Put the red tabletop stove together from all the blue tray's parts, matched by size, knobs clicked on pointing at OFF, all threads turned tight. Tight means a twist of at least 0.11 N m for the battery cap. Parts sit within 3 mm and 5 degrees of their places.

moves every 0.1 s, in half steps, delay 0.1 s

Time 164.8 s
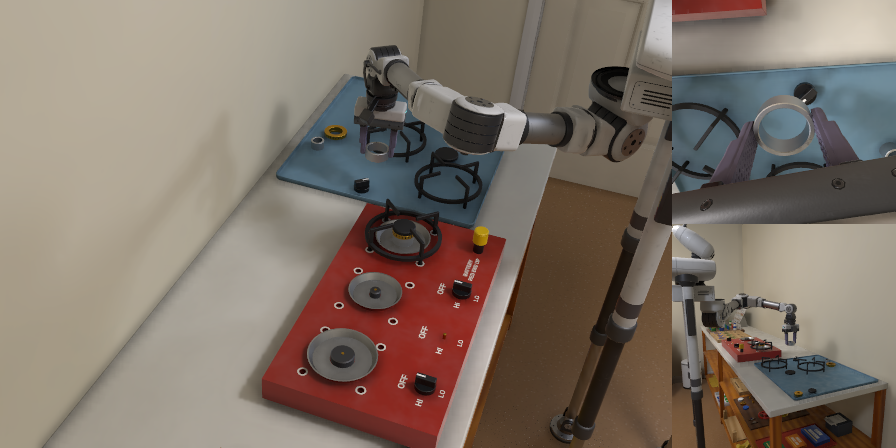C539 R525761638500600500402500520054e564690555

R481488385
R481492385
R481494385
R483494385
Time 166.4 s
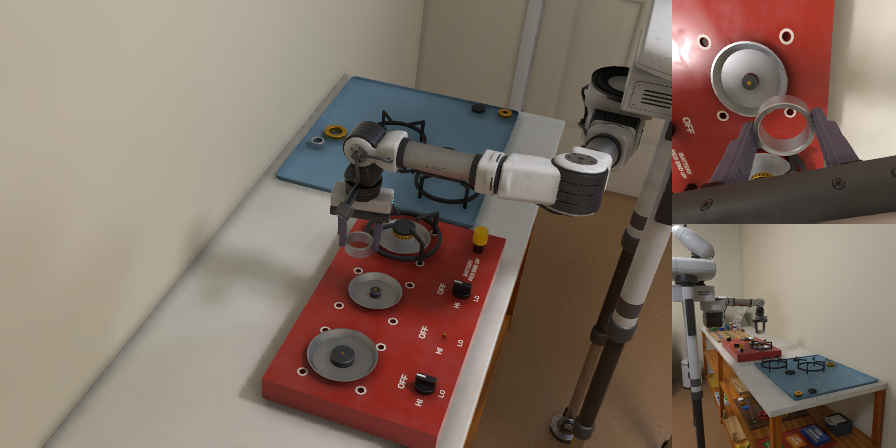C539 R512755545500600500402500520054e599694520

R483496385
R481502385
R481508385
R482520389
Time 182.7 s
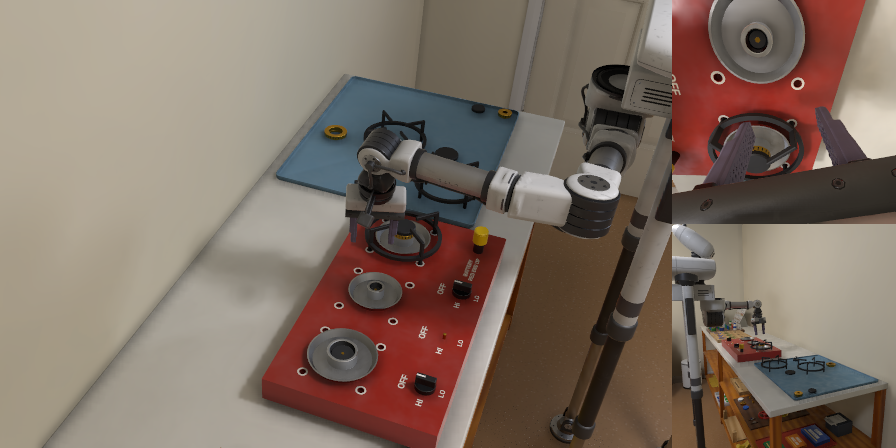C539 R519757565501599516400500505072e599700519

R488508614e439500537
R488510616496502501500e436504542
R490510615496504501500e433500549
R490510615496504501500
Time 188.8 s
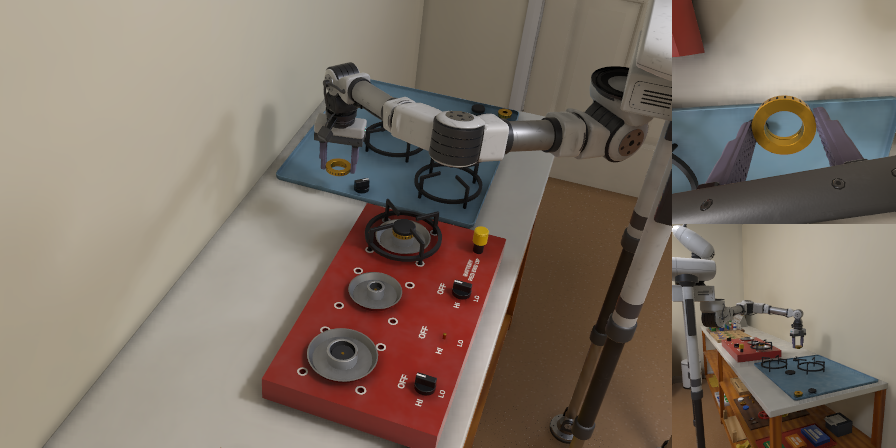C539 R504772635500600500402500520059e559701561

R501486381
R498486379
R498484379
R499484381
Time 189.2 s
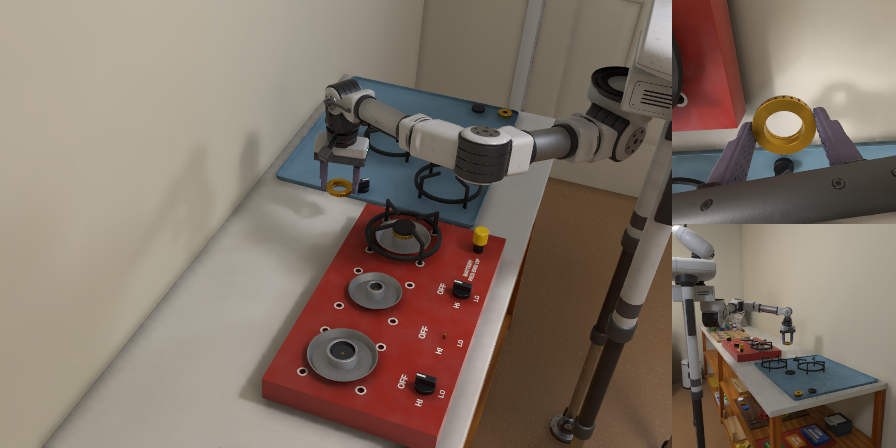C539 R504769611500600500402500520059e568699545

R501484381
R501484381
R501484381
R499486381
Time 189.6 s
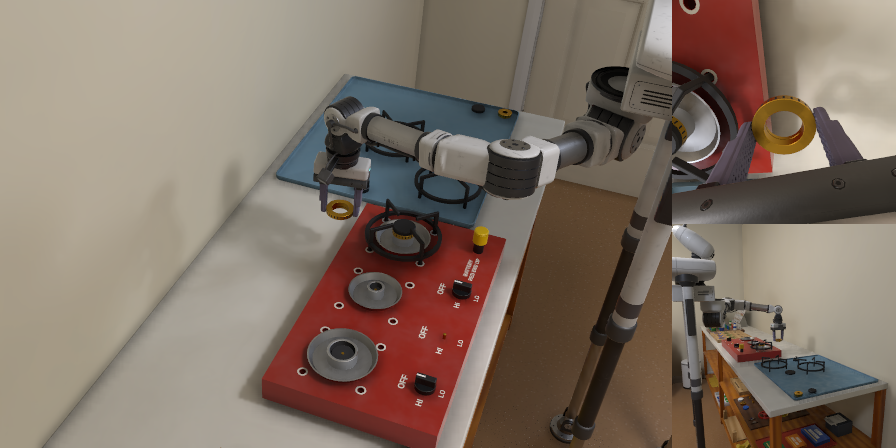C539 R505766587500600500402500520059e579697534

R499486381e548502458
R499486381e543506463
R501484381
R501484381
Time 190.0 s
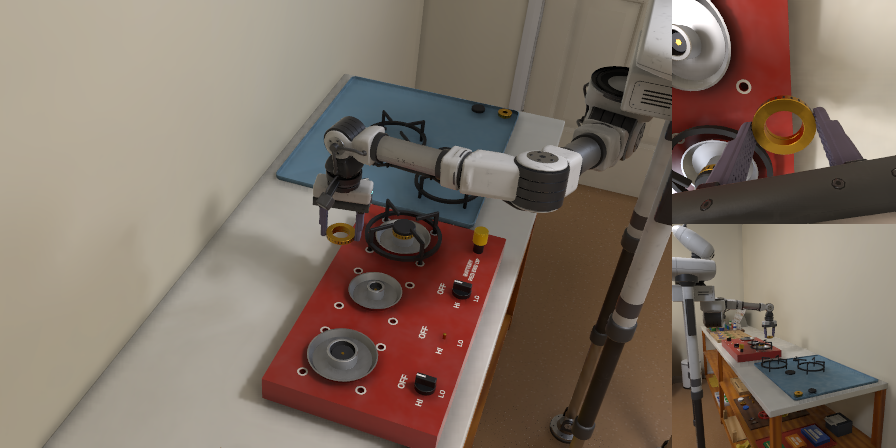C539 R505763563500600500402500520059e588698526

R499484381
R499486381
R499486381
R501488381
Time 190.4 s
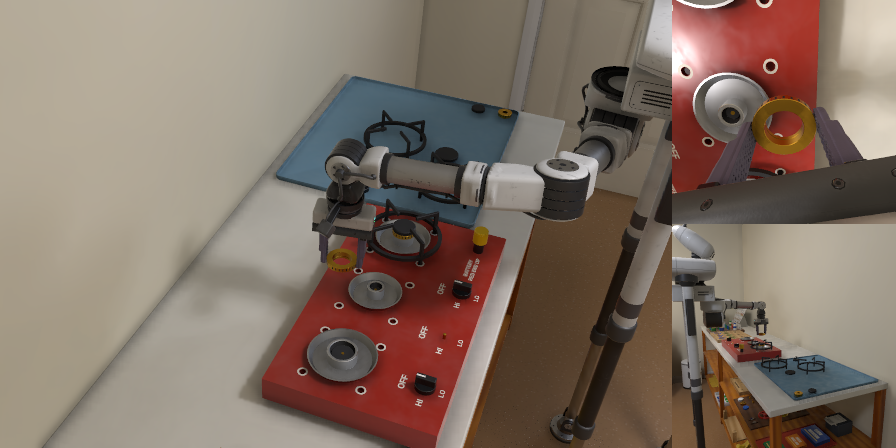C539 R505761539500600500402500520059e594698522

R501492381
R501498381
R499506383
R500520393
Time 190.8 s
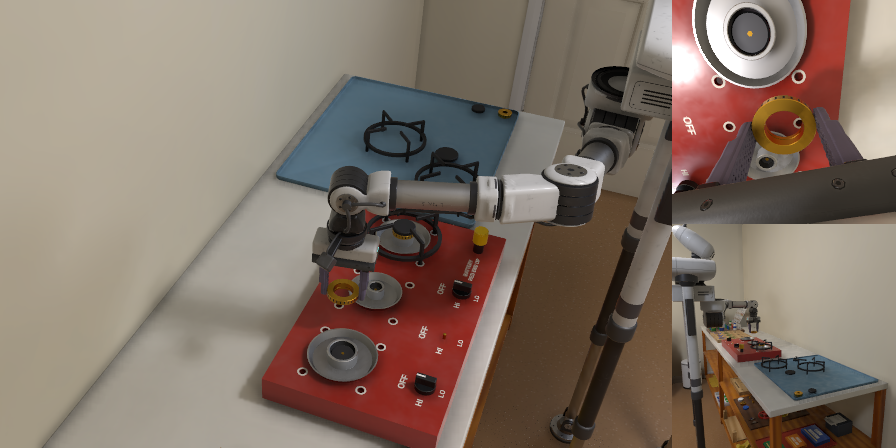C539 R506759515500600500402500520059e595700521

R499534410
R498540441
R497538470
R498524492
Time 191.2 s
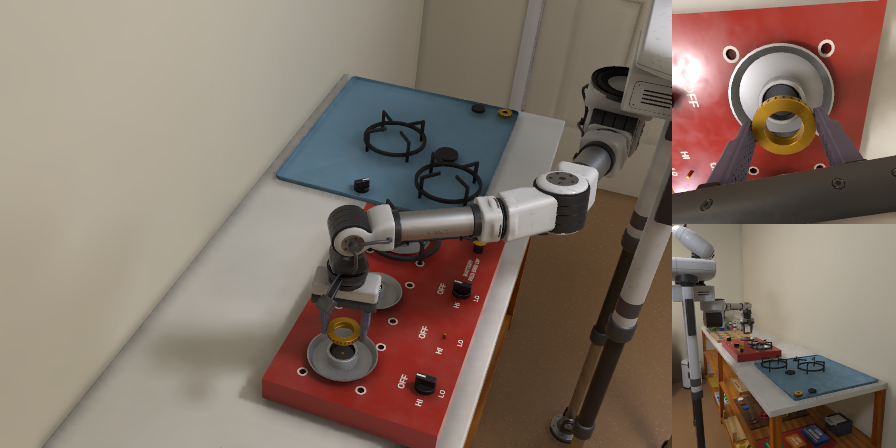C539 R506766499500600500402500520059e593705522

hold
hold
hold
R500500500
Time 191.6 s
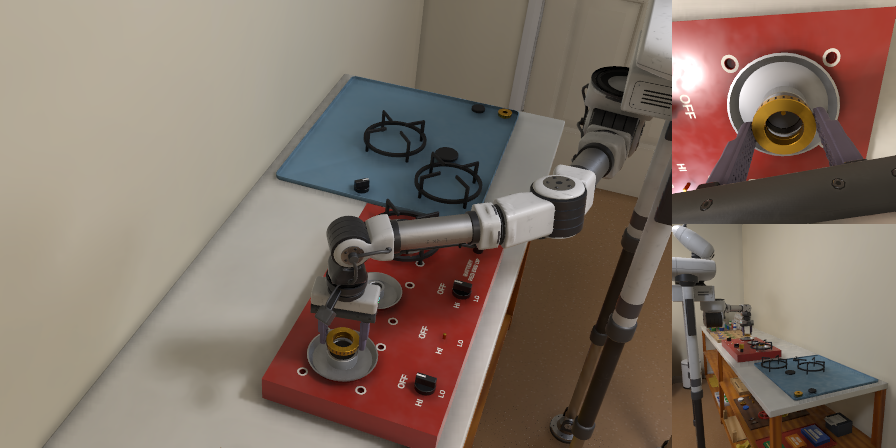C539 R506768499500600500402500520059e593705522

R502504500
R502508500
R502510500
R500510500
R500512500
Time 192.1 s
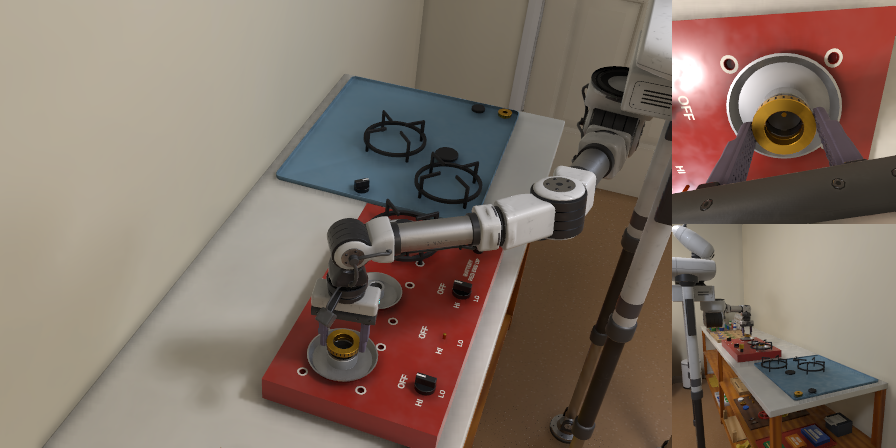C539 R506770499500600500402500520059e593706521

R500512500
R500512500
R500508500
hold
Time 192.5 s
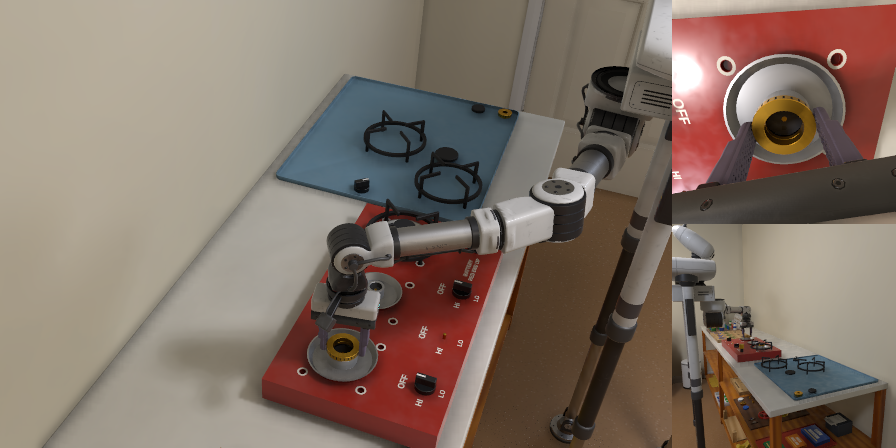C539 R506773499500600500402500520059e593708521

hold
R500500500500500500511
hold
hold
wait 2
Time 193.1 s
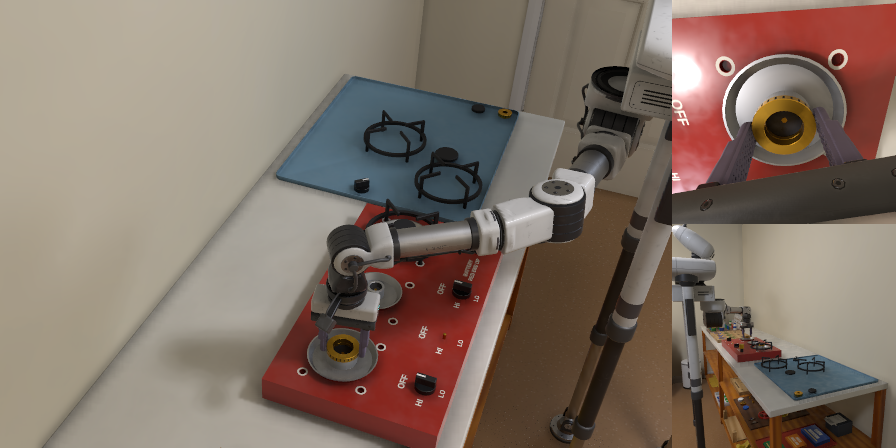C539 R506773499500600500402500520070e593708521

hold
R500490502
R501470504
R506454515500504500500
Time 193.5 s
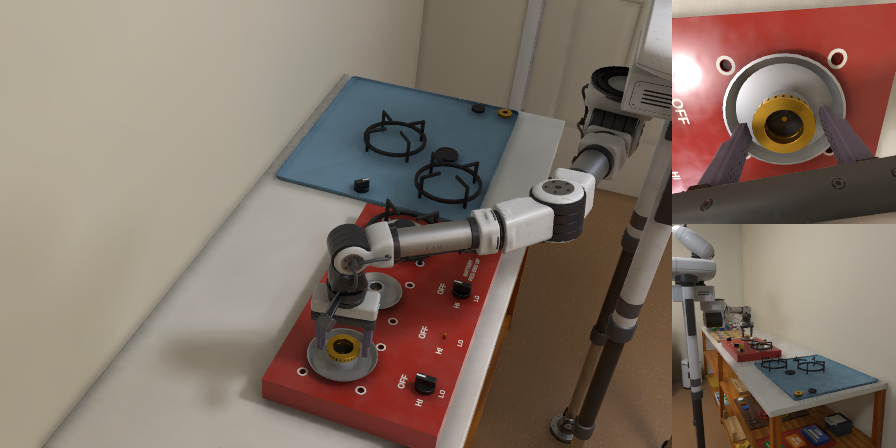C539 R506770499500600500402500520070e593706521

R514450534500506500500
R525456562500508500503
R533464589500510500500
R541474603500512500500
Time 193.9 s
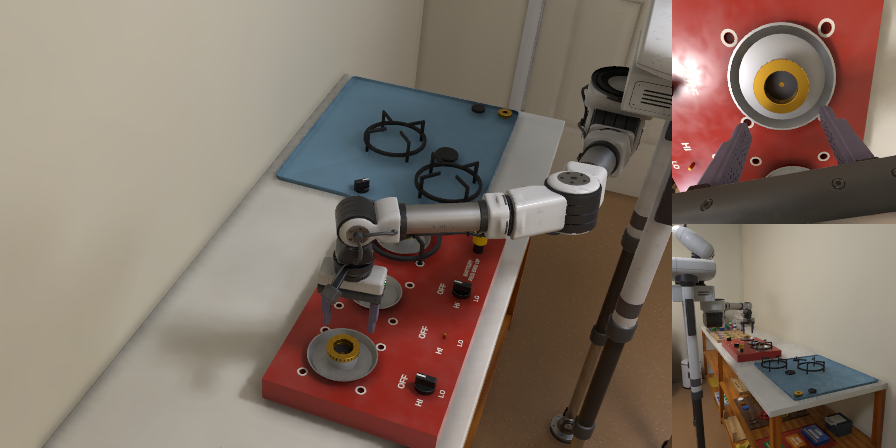C539 R510761510500600499403500525073e600700519

R543482611502512500500
R543488611502512500500e530486489
R543494613501514498500e523490493
R543498613501514498500e516490496
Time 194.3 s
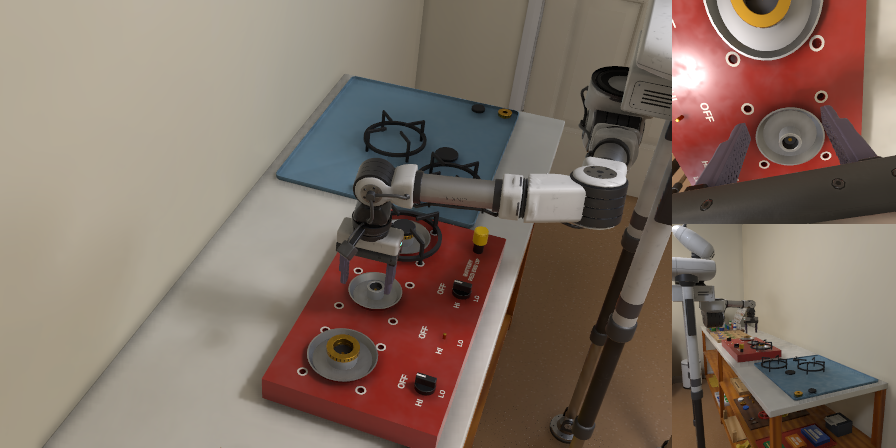C539 R518759532500600500406500533073e607696516

R544498615500514500500e508486500
R544500615500514500500e502490501
R544500615502516500500
R543500613502516500500
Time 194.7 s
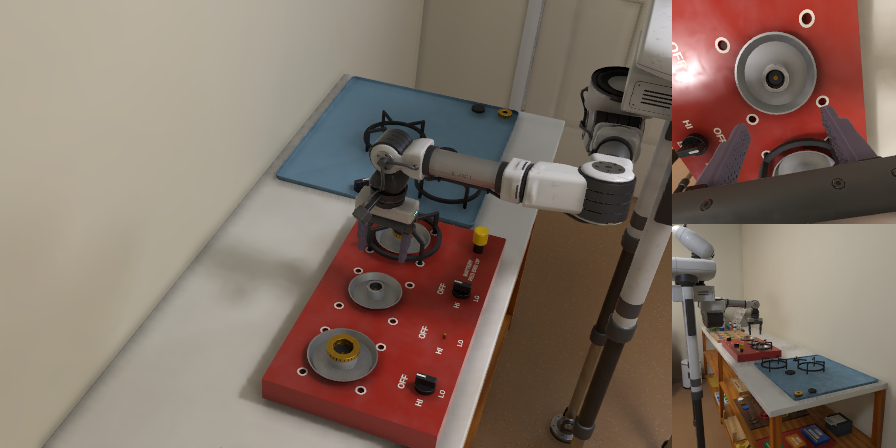C539 R527758555499600499409500542073e608694516

R543498613502516500500
R543500611500514498500
R543500611501514498500
R541500614502516500500
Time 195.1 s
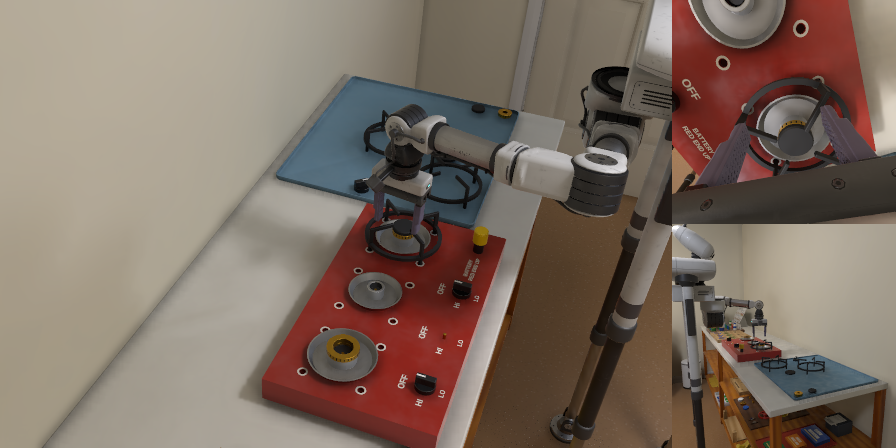C539 R535758578500600499414500551073e603691519

R543498613502516500500
R543498611500516500500e444496534
R543498611500516500500
R543500611500516500500
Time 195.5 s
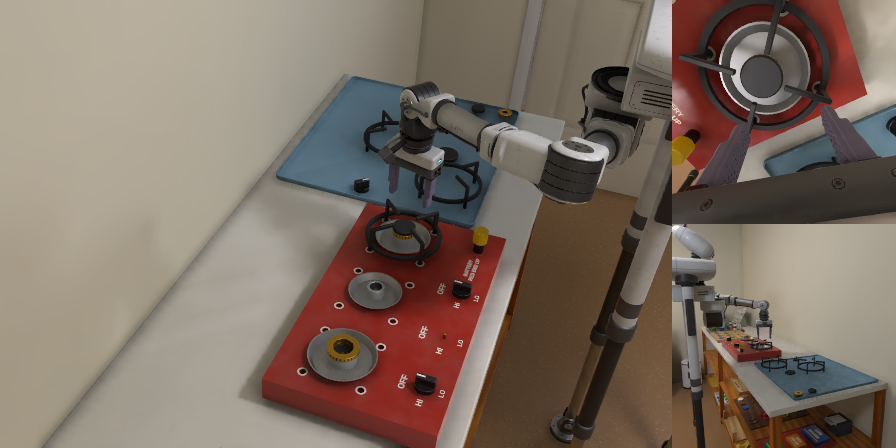C539 R543758600500600500421500561073e592689526

R543498611502516500500
R543498611502516500500
R541500612502516500500
R541500612500514500500
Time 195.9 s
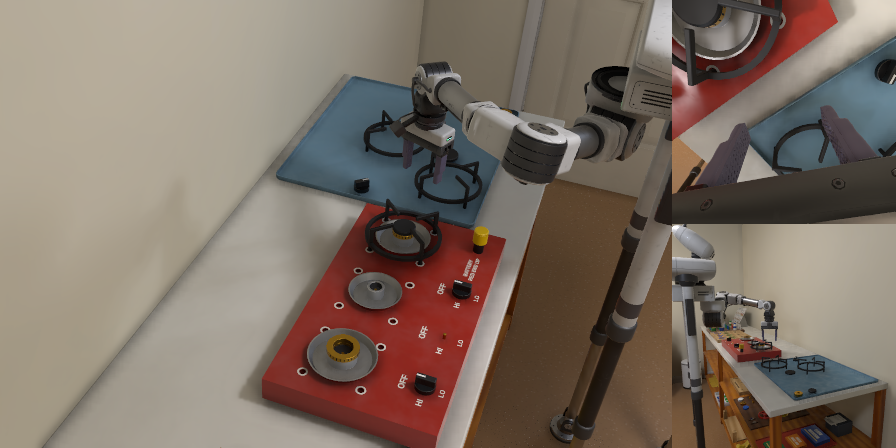C539 R551758623500600500428500569073e579687538

R543500611500514500500
R543498613500516500500e432498594
R543498613502516500500
R541500612502514500500
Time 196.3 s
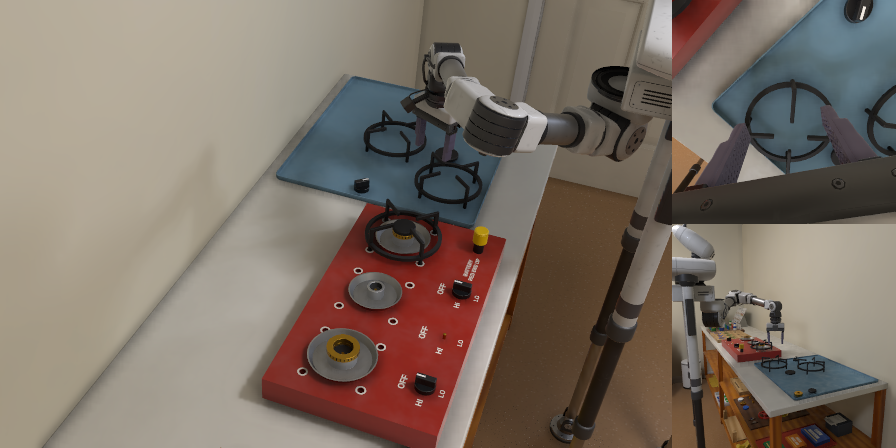C539 R560757646500600500436500576073e565685557

R541506612500514500500
R543512611500514500500
R542522609500514500500
R538536602502512500500
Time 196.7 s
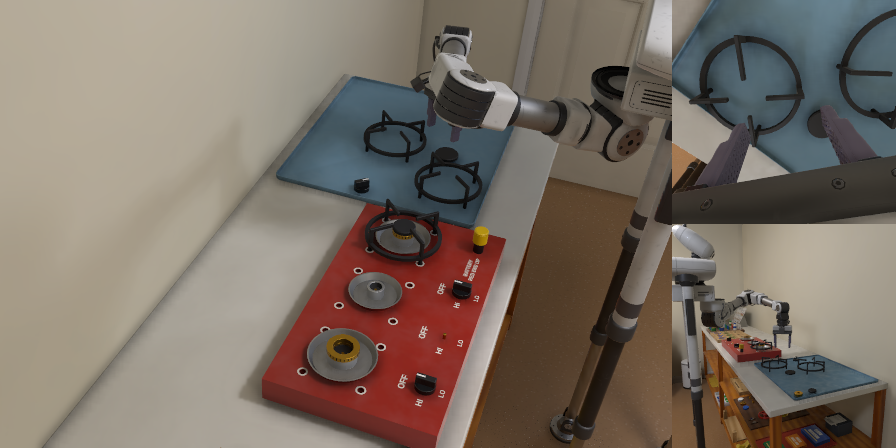C539 R568760668500600499443500582073e556685580

R535552595502512500500e476536606
R529568578502510500500e480550591
R522582557502510500500e486552571
R512580534500508500500
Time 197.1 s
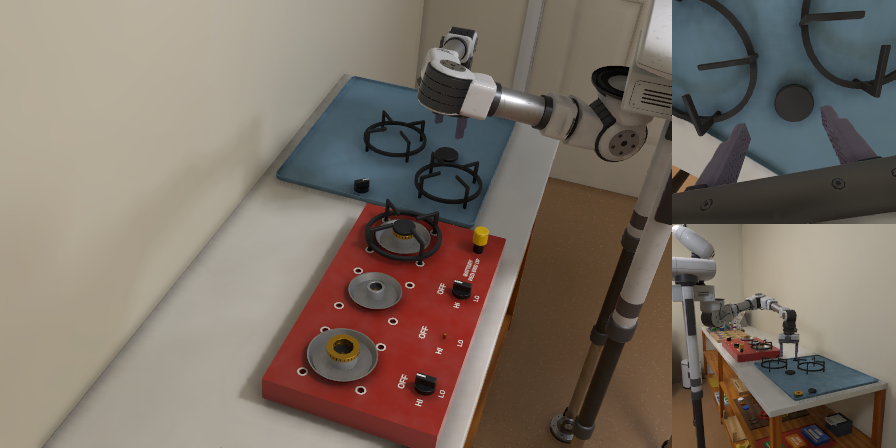C539 R574773684500600500449500586073e552694599

R506564515500506500500
R501538504
R500518500
R500504500
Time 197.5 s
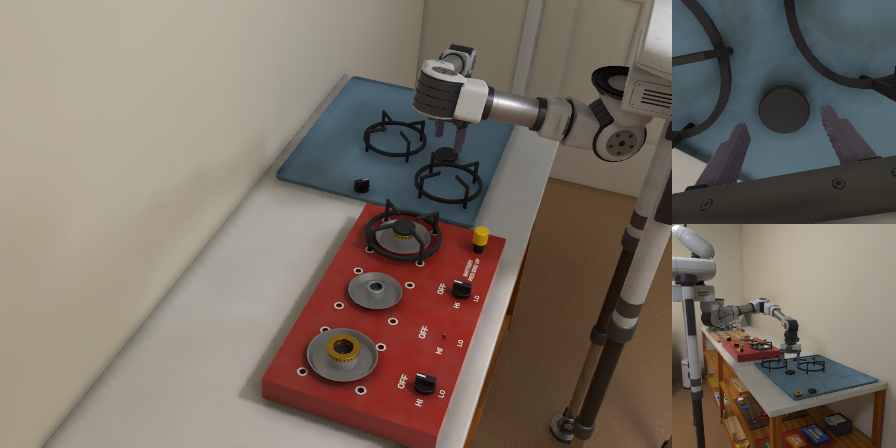C539 R574782686500600499452500588073e551698603

hold
hold
R500518500
R500538500
R502544500
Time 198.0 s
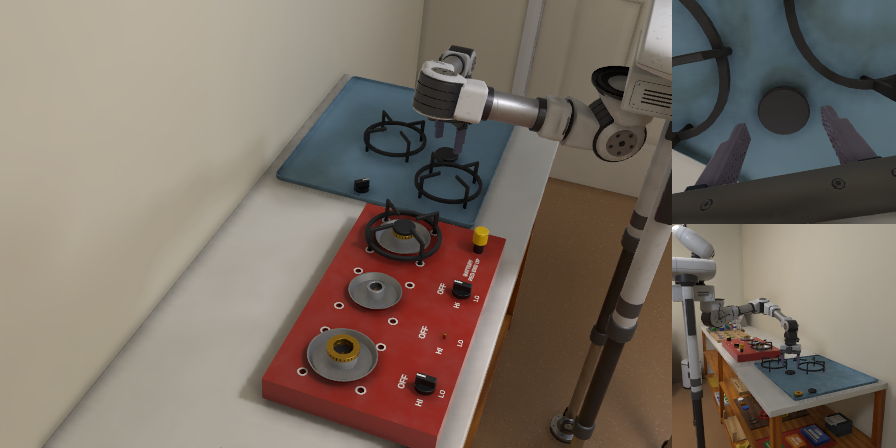C539 R574784686500600500452500588073e551700603

R500532500
R500518500
R500506500
hold
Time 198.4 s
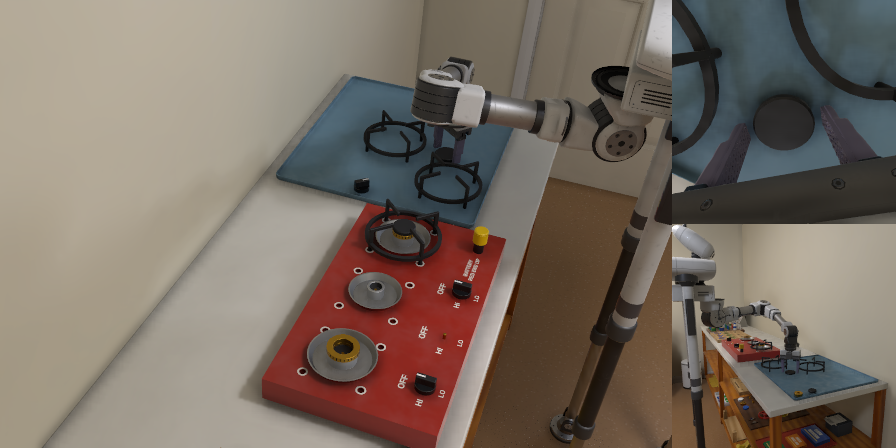C539 R574790686500600500452500588073e550703604

R500498500500502500482
hold
R500500500
hold
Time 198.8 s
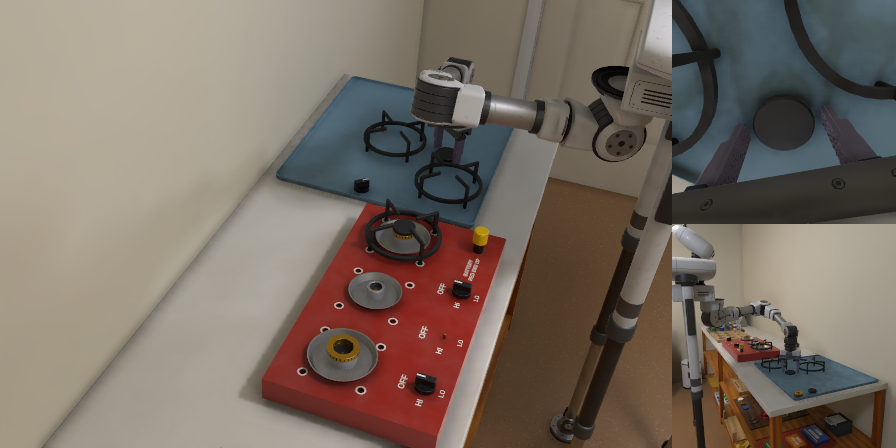C539 R574790686500600500453500588072e550703604

hold
hold
R500496500
R500480500
R500456498
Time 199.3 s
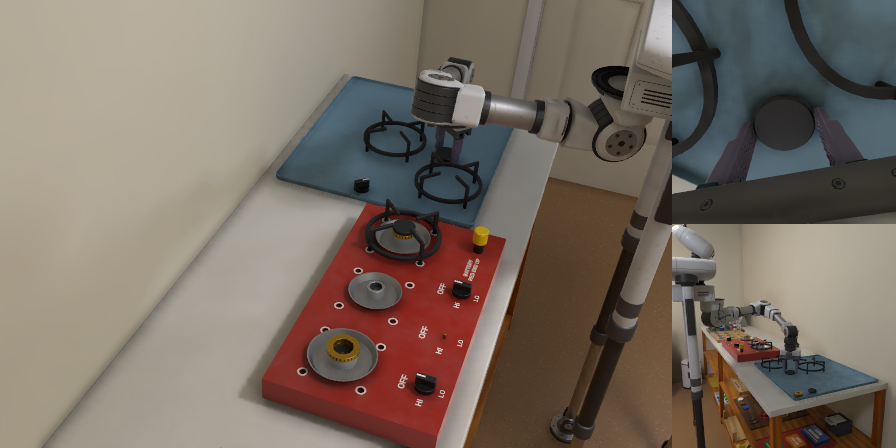C539 R575789686500600500453500588059e551702604

R495426489
R491408478
R483404455
R476416434
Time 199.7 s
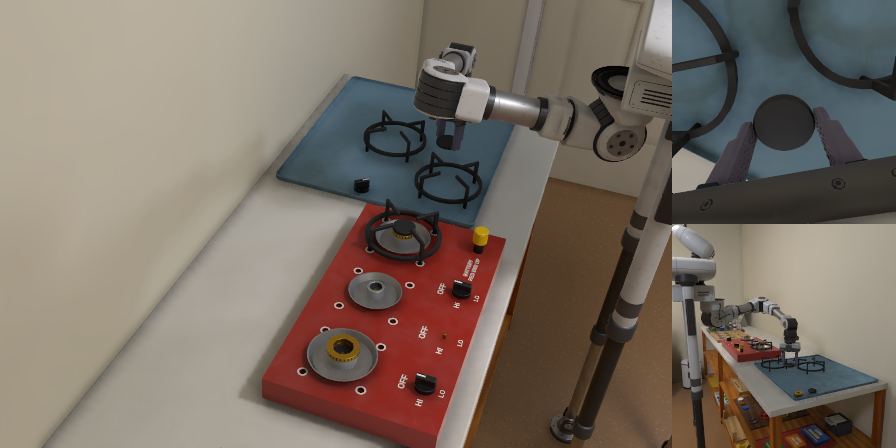C539 R573775683500600500453500588059e552693596

R467434413
R463450402
R459466395e531486380
R458476391e538496380
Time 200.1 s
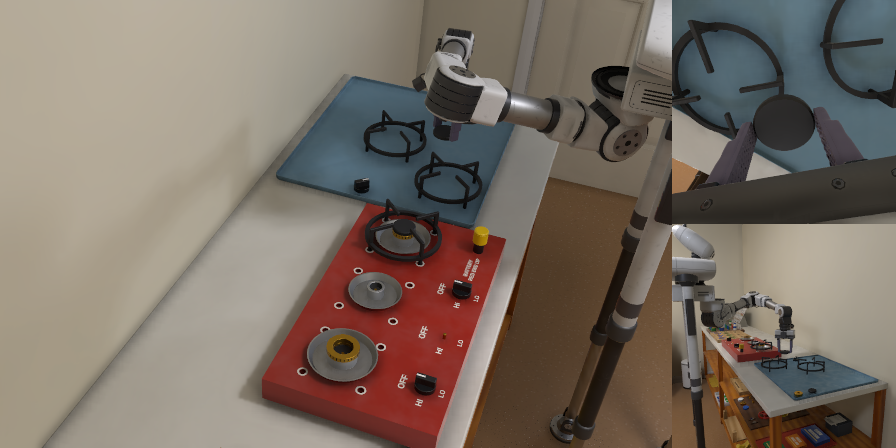C539 R567762665500600500452500588059e557686574

R459486388e544502383
R459492388e552502389
R457494389e557506394
R457494389
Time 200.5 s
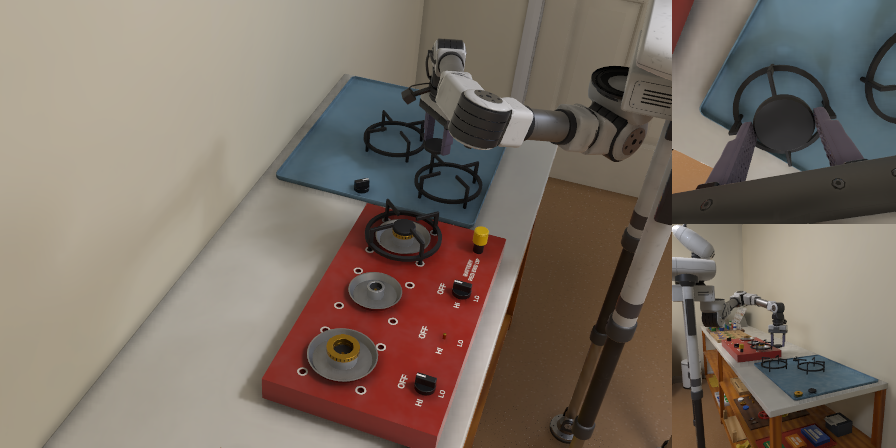C539 R559759643500600500453500588059e567687551

R457494389
R457496389
R458496391
R458496391
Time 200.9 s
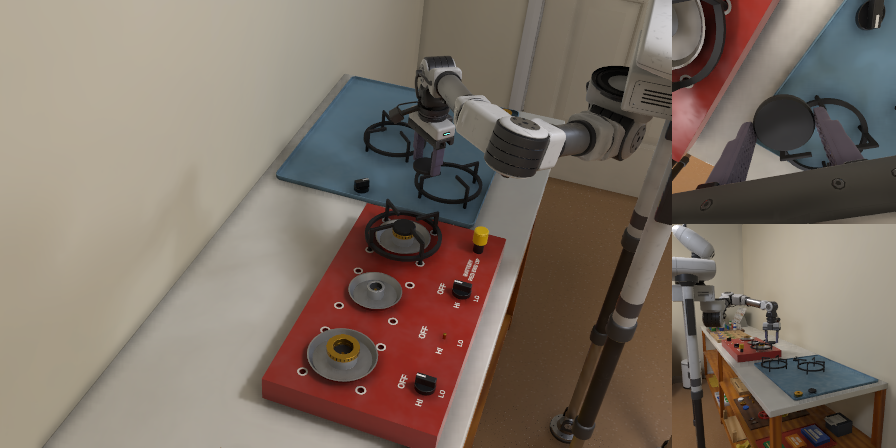C539 R551758620500600500453500588059e581689534

R457494389
R457494387
R457494389e561516455
R458494391
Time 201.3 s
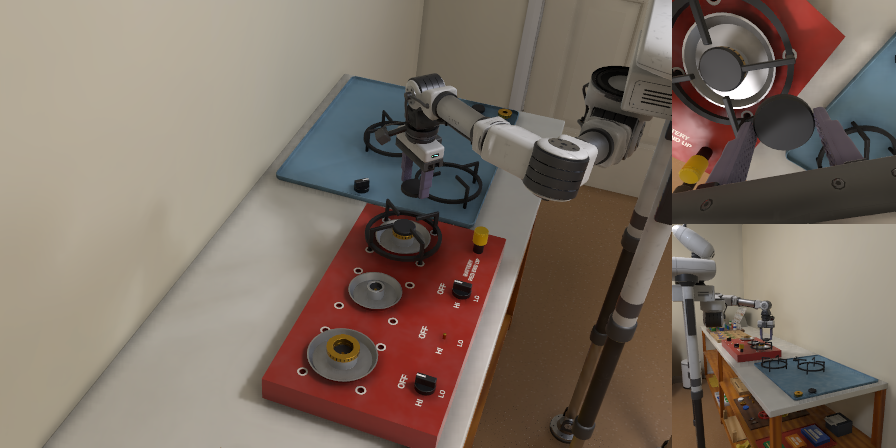C539 R542757598500600500453500588059e595691523

R457494389
R457494389
R457494389
R457494389
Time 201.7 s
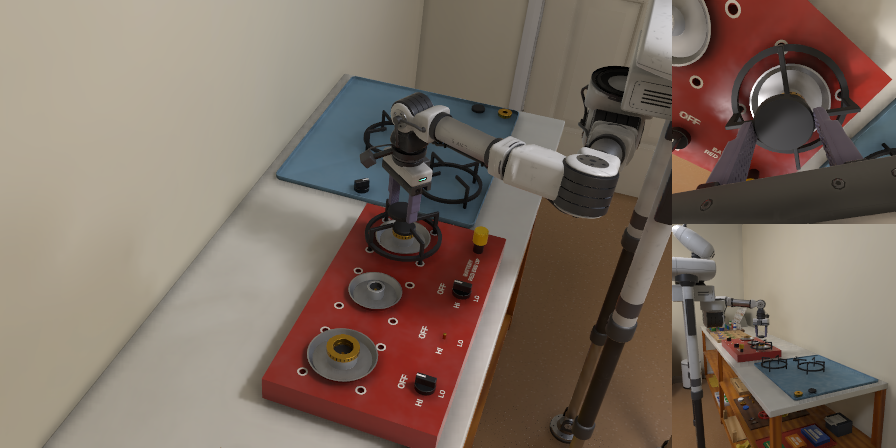C539 R534756576500600500453500588059e604693518

R457494389
R455494389
R457494389
R457494389
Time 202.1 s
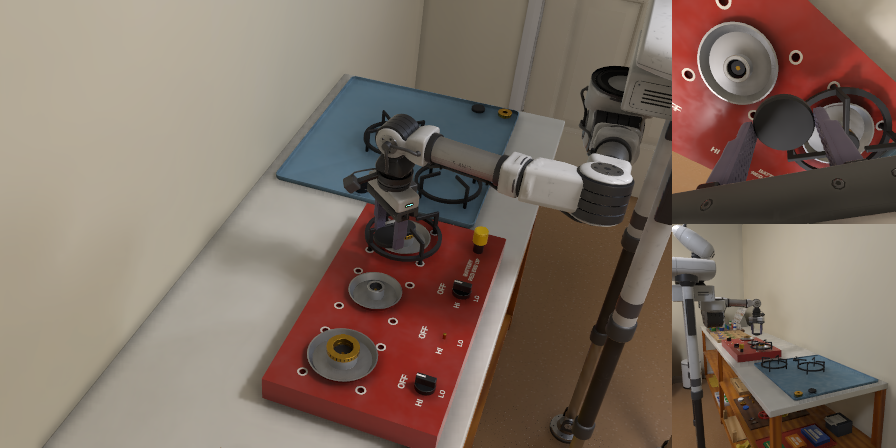C539 R526755553500600500453500588059e608695516

R457494389
R455496389
R456498391
R456502391
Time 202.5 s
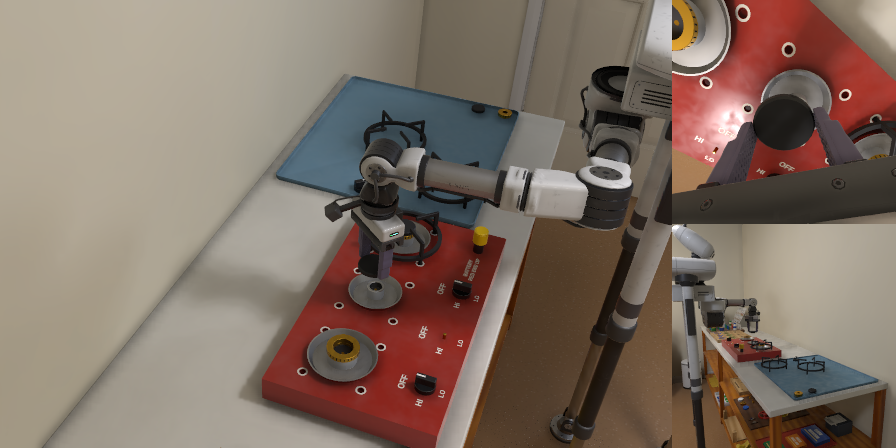C539 R518755530500600500453500588059e606697516

R457508389
R458516391
R461528402
R467540420
